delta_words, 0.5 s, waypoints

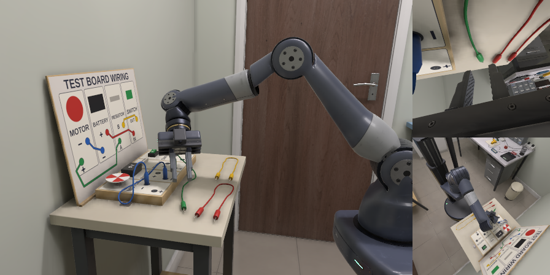R -58 290 712, 12 68 -73, 99 -1 15, 25. Base. Camera 349, 0 26 97, 100 -1 0

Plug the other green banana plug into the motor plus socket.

R right 5 down 44 near 45 tipaway 0 B500500500
